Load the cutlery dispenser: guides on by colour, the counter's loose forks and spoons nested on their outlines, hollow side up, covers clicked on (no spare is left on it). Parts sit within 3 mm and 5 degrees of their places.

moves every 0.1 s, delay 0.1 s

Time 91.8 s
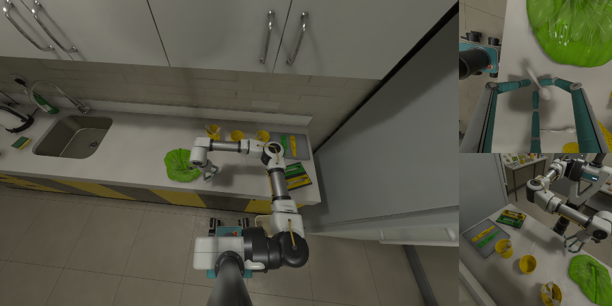C562 R471740341510599509532489594024t500482700i516509700m484509700e552665335

hold
hold
hold
hold
R499500499
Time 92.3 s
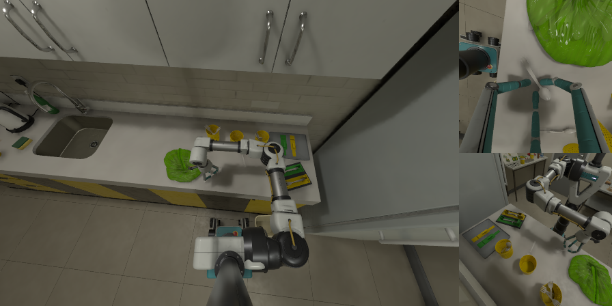C562 R470740341510599509532489594024t500482700i516509700m484509700e551665335

hold
R499500498
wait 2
R500506498
R501512498
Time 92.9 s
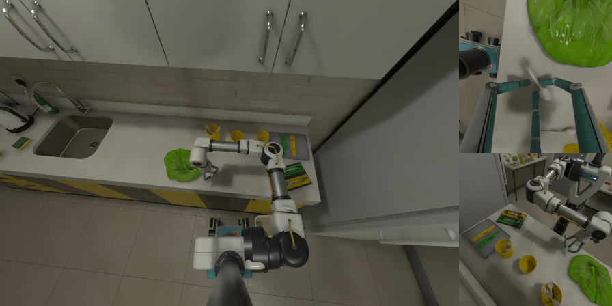C562 R470741341510599509532488594024t500482700i516509700m484509700e551665335

R501520497
R501522497
R500520498
R500515499
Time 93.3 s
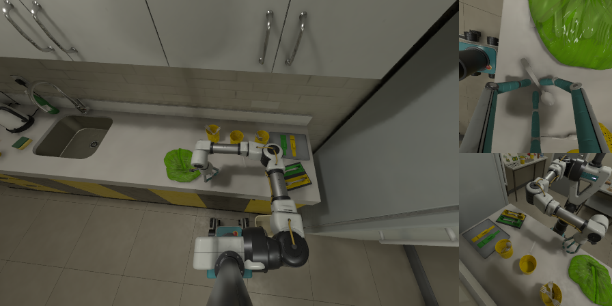C562 R470747340510599509532488594024t500482700i516509700m484509700e552668335

R500509499
hold
hold
R499500500t500503500i497499500m503498500
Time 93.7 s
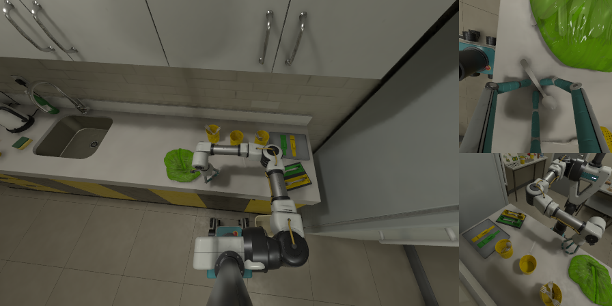C562 R471750340510599509532489594023t500483699i516509700m484509700e552670335

R498499501t500505500i495498500m505497500
Ri495497500m505497500
Rt500505500i495497500m505497500
R499499499t500505500i495497500m505497500
